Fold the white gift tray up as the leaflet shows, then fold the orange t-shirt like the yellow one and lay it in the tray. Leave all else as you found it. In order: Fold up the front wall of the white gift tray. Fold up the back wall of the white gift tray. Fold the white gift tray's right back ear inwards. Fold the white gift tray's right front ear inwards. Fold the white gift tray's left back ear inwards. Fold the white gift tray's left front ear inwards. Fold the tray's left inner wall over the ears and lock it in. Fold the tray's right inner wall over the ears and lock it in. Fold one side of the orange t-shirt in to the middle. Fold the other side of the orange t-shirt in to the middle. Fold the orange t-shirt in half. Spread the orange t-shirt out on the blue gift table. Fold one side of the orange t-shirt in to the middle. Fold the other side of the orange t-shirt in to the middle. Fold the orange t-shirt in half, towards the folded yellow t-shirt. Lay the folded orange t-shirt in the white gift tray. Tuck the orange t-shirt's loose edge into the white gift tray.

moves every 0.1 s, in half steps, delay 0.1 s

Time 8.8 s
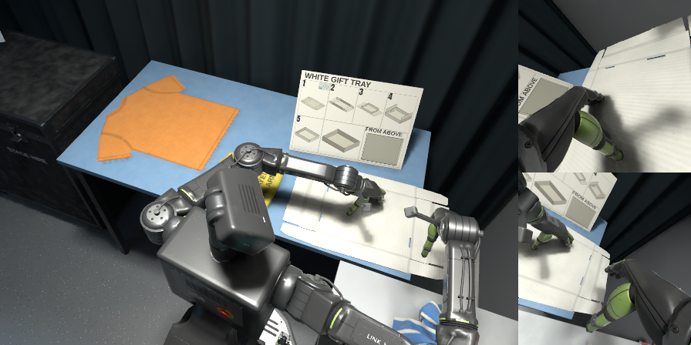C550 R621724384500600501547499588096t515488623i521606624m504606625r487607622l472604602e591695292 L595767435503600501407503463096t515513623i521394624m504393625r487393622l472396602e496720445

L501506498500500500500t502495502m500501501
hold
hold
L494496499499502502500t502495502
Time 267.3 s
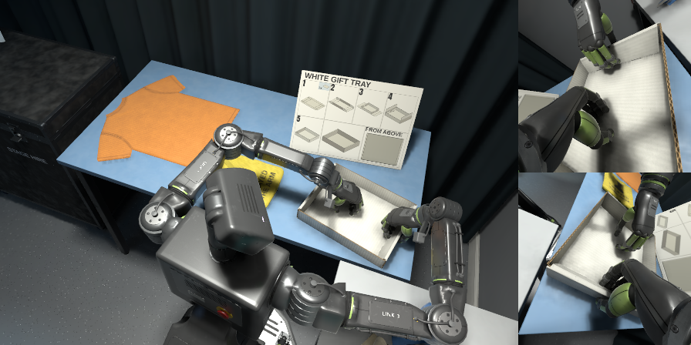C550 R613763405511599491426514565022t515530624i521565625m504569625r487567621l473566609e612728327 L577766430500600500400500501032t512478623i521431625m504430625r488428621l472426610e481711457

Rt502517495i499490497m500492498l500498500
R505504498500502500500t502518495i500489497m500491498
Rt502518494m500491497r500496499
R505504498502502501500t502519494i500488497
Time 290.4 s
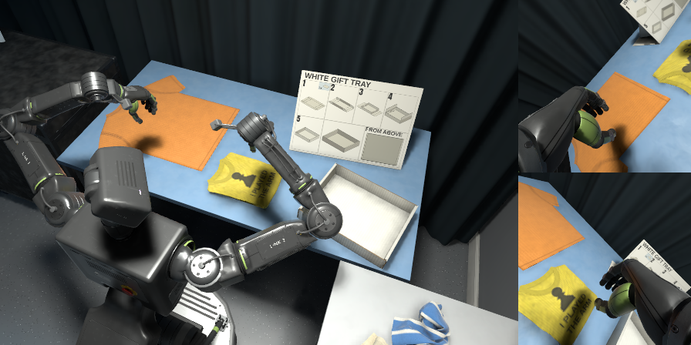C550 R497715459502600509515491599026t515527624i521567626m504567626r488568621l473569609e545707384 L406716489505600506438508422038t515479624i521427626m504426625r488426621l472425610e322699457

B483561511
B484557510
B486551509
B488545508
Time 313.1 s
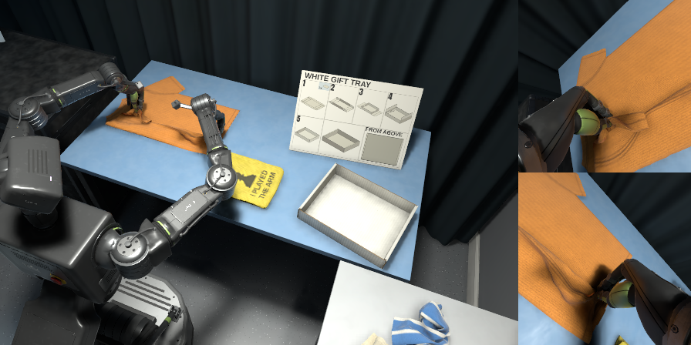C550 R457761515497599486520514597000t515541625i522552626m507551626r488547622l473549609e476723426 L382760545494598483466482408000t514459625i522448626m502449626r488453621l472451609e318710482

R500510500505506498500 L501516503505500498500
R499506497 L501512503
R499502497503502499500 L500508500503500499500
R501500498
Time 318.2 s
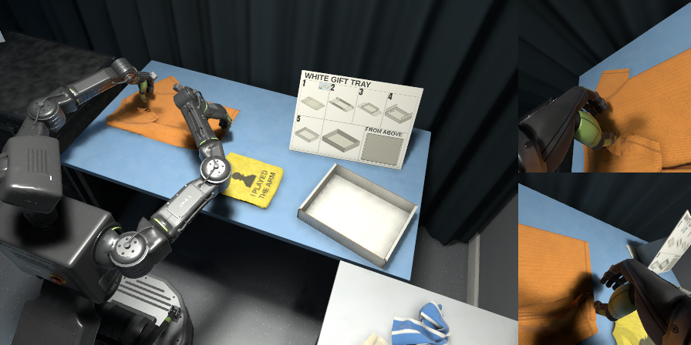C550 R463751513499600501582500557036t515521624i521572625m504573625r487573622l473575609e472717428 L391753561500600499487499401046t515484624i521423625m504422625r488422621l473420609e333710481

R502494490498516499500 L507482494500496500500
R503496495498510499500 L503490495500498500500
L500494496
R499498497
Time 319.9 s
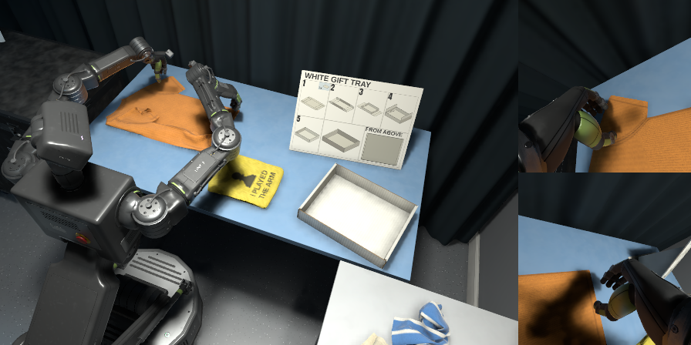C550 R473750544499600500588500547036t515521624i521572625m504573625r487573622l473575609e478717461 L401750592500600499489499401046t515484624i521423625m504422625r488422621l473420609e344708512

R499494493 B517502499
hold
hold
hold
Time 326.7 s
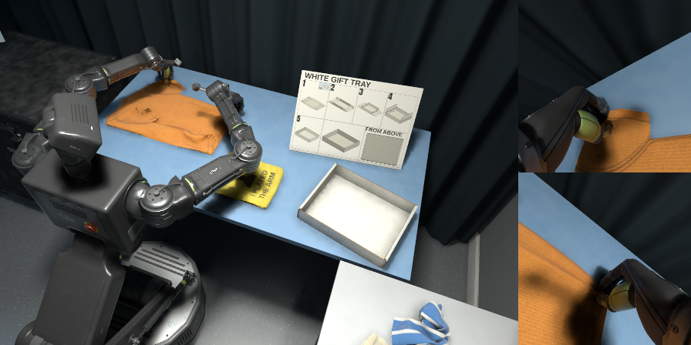C550 R474766549500600501541500591004t515537625i521555626m504555625r487555622l473556609e494728456 L404766600500600500489500401008t515466624i521444625m504442625r488445622l473442609e346717521

Rt500504500m500495500r500494500l500495500 L497508492i500505500m500504500r500505500l500505500
R498506495t500501499i500499499m500494499r500495500l500495500 Lt500497501i500505500m500504501r500505500l500505500
Rm500494499 Lt500497500i500505499m500504500r500504500l500505500
Rt501512496i499493498m500497498 L499506497t500495500i500505499m500505500l500504500
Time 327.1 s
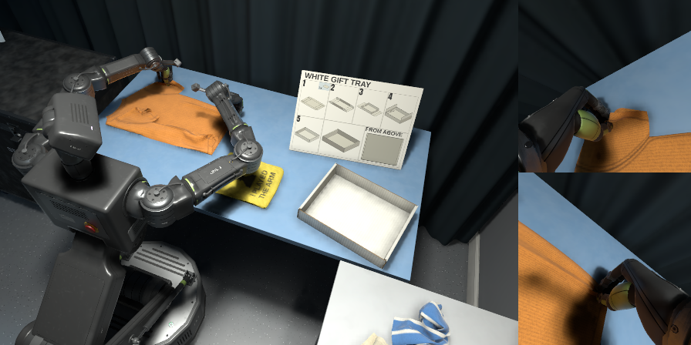C550 R473766548500600501541499591002t515536625i521554626m504551626r487548622l472550609e495728456 L404766599500600500489500401001t515464624i521449626m504447626r488451622l473448609e345716521

Rt503527490i499486495m500495496 Lt500494500i500502500m500505500
Rt505538482i498480491m501492494 L499508497500500500500t500498499i500502499m500501500
Rt505539480i498479490m501490495 Lt502483494i499511496m500504498
Lt504471487i498518492m501508496
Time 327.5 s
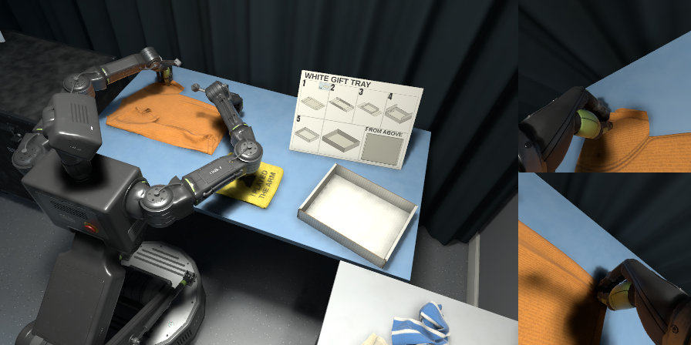C550 R473766548500600501541500591000t515541624i522553626m504551625r487547622l472549609e495728456 L404766599500600500489500401000t515463625i522449626m504450626r488453622l473451609e345716521

Rm501490495 L499506497t505462481i497523489m501510495
Ri498478490 Lm501509495
hold
hold
R501498498501500498500i499477489 L497492496502502501500
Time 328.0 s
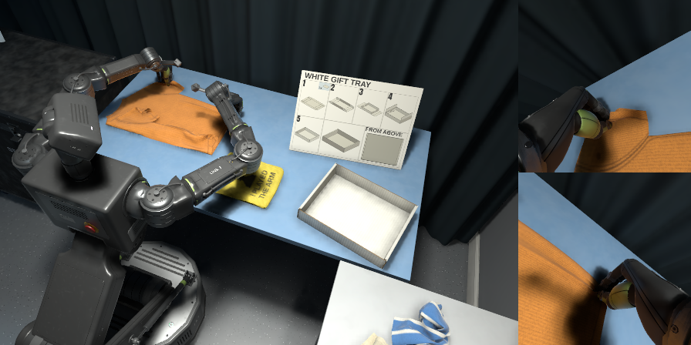C550 R473766548500600501541500591000t515542624i520554626m504552626r487547622l472549609e495728456 L404766599500600500489500401000t514462625i521449626m503452625r488453622l473451609e345716521

R500490496 L495476496504506502500
R501484494504498497500m500489494 L496464494504506500500
R499482493506498496500 L494462489505506498500
R497480492505498498500 L494462484505506498500
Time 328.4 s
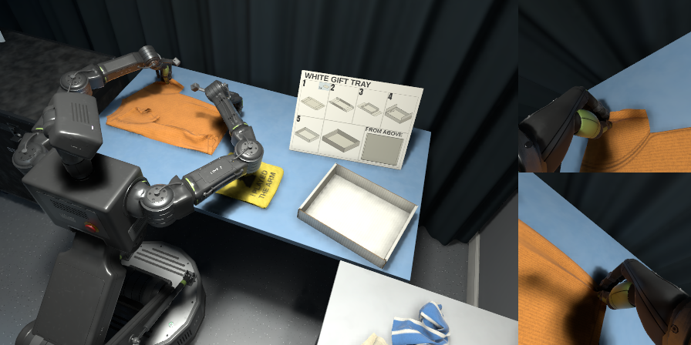C550 R474764548501600502540498592000t515542624i521554626m503551625r487547622l472549609e495727455 L404762598500600502486502401000t514461625i521449626m503452625r488453622l473451609e342714521

R495480491505498498500t505535481 L492462483505506498500
R495482491505498498500 L494464480505506498500
R498484490505498498500 L490466478505506498500
R496482489505498498500i498476489 L490464475505506498500
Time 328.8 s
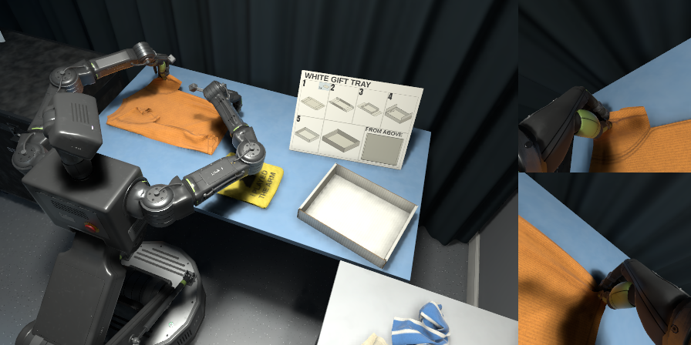C550 R473761547503600506539494592000t514543624i520554626m502550625r487547622l472549609e497726453 L403755595501600507482507402000t514461625i521449626m503452625r488453622l473451609e335709521

R494482489505498498500t505535481 L490466473504506500500
R493484488505498498500i498476489 L489466471504506500500
R495486487504498497500 L488470468505506498500
R496486485504498497500 L487470465505506498500
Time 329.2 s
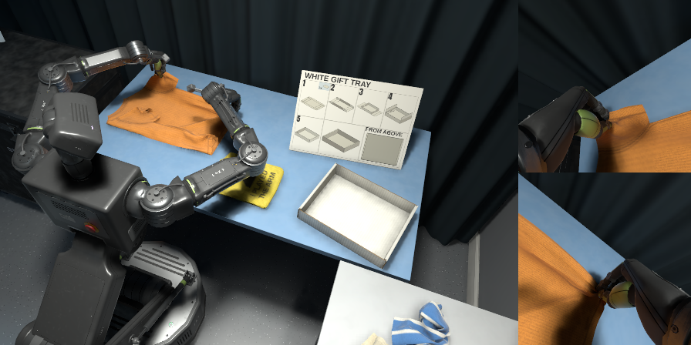C550 R472757545504599510537489592000t514545623i522552626m501551625r487547622l472549609e499726451 L400748589502599510477511403000t514461625i521449626m503452625r488453622l473451609e327705520

R494486484505498498500 L486474465505506498500
R494488484505500498500 L486476465505506498500
R494490484505500498500 L487480463505506498500
R492490483505498498500 L485482462504506500500
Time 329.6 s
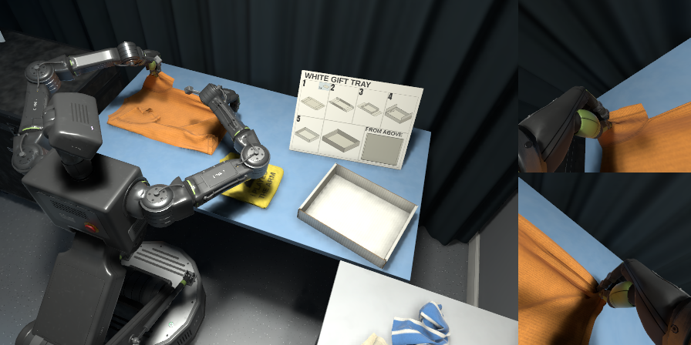C550 R471755542506599514536485592000t514546623i521552626m501551625r487547622l472549609e500725448 L398742582504599515473516405000t514461625i521449626m503452625r488453622l473451609e319702519

R492492483505498498500 L486484460503506499500
R495492482505498498500 L486486460504506497500
R495494482505498498500 L484490459505506498500
R492494483505498498500 L484496459505506498500
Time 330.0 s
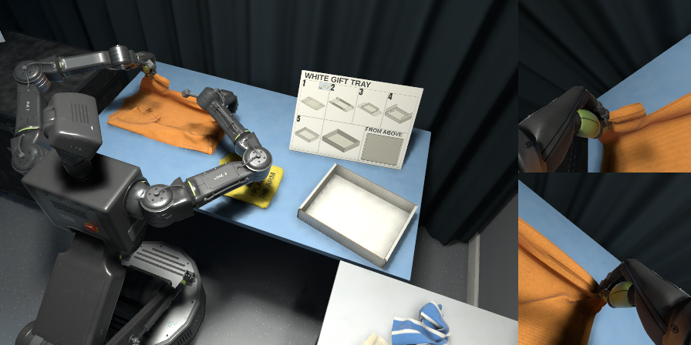C550 R470753538507598518535481592000t514546623i521552626m501551625r487547622l472549609e502726446 L395739574506598518469519407000t514461625i521449626m503452625r488453622l473451609e311701516

R492496483 L485498462504506497500
L491498476
hold
hold
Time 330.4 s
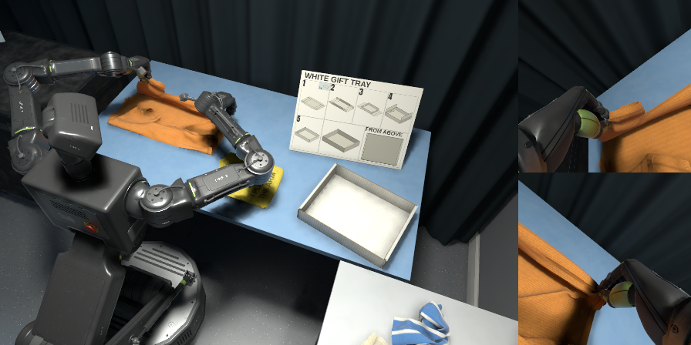C550 R469753536508598520534478592000t514546623i521552626m501551625r487547622l472549609e503726443 L392739567508597521466523409000t514461625i521449626m503452625r488453622l473451609e305701514

R499498497
L499498497
R499496497503500499500
hold
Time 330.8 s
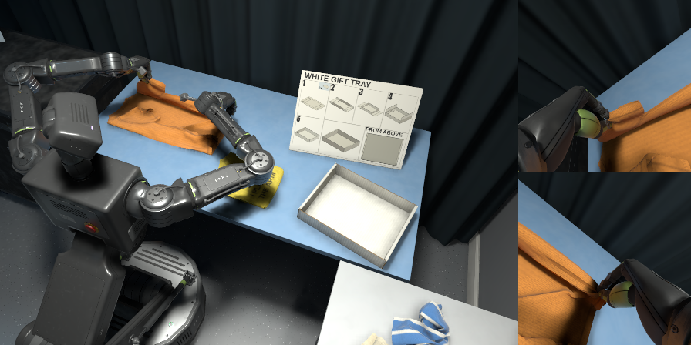C550 R469753536508598520534478592000t514546623i521552626m501551625r487547622l472549609e503726443 L392739567508598521466522409000t514461625i521449626m503452625r488453622l473451609e305701515

hold
hold
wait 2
L499498497502500501500
hold
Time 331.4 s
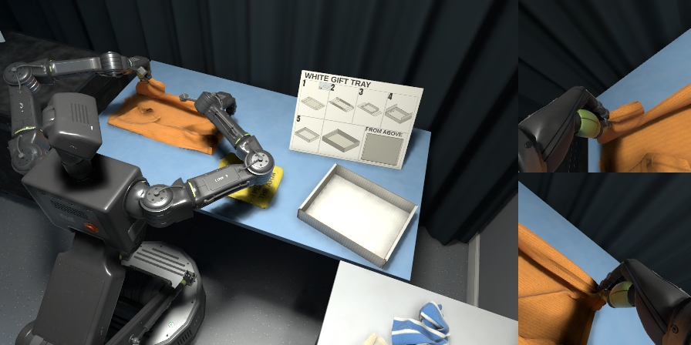C550 R469753536508597521534477591000t514546623i521552626m501551625r487547622l472549609e503726443 L392739567508597521466522409000t514461625i521449626m503452625r488453622l473451609e305701515

hold
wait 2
L498498495
R499500497503500499500 L494500489500502500500
R498502495505498498500 L492502479503504499500
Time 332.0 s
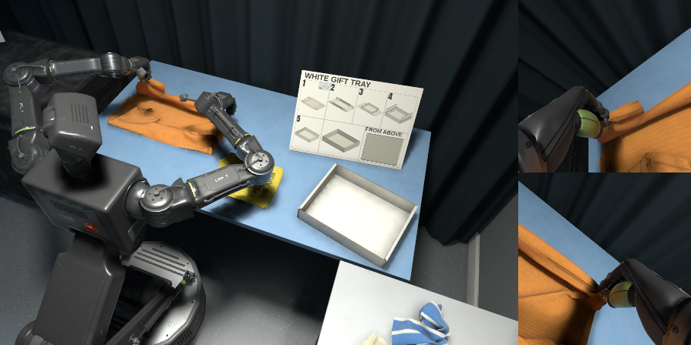C550 R469753536508597521534477591000t514546623i521552626m501551625r487547622l472549609e503726443 L392739566508597521466523409000t514461625i521449626m503452625r488453622l473451609e305701514

R499502493505498498500e504502491 L489506471504506497500
R499504493508500497500e504502491 L488508468504506497500
R496504494508500497500 L488510468505506498500
R496506494508498497500 L488514468505506498500
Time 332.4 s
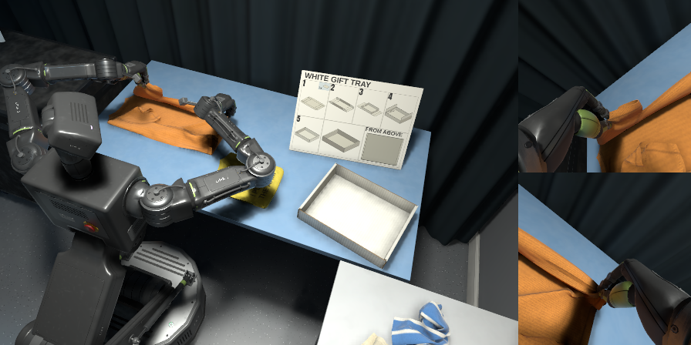C550 R469754535510596526532472590000t514546623i521552626m501551625r487547622l472549609e504727441 L390741560510597524462526411000t514461625i521449626m503452625r488453622l473451609e300702513

R498504495508498497500 L488514470505508498500
R499506493505498498500 L488516470505508498500
R496506494505498498500 L488518470506508496500
R498506495507498499500 L489520471506508496500
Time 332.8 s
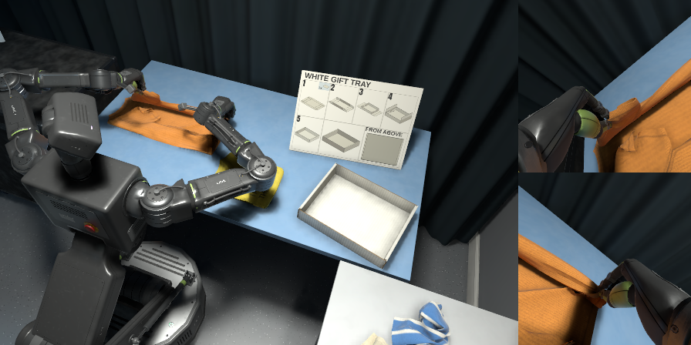C550 R468755534511594531530467589000t514546623i521552626m501551625r487547622l472549609e505728439 L387745554513595527458530415000t514461625i521449626m503452625r488453622l473451609e294705511

R498506495507498499500 L490520473504506495500
R498506495508498497500 L490522478504504497500
R498508495508498497500 L491526481505504498500e486512493
R498508495508498497500 L494528484505506498500
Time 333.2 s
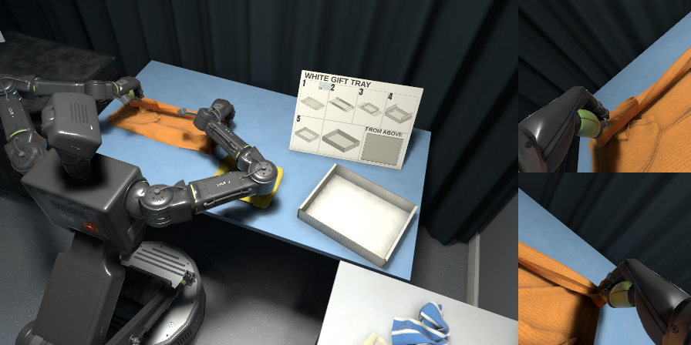C550 R468757533512592537528461588000t514546623i521552626m501551625r487547622l472549609e506731437 L385750549517594530455535418000t514461625i521449626m503452625r488453622l473451609e290709509

R498508495507498499500 L496526485
R500506496505500498500 L496520489501502498500
L498512495
R501500498 L499506497
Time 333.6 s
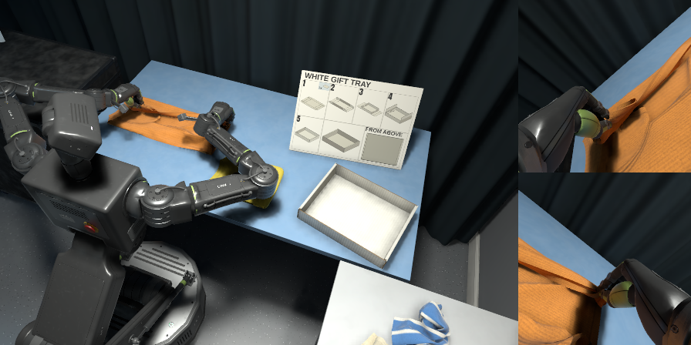C550 R468759533513590541527457586000t514546623i521552626m501551625r487547622l472549609e507733435 L385755547519593532454537419000t514461625i521449626m503452625r488453622l473451609e287712508

hold
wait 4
L500496500
hold
hold
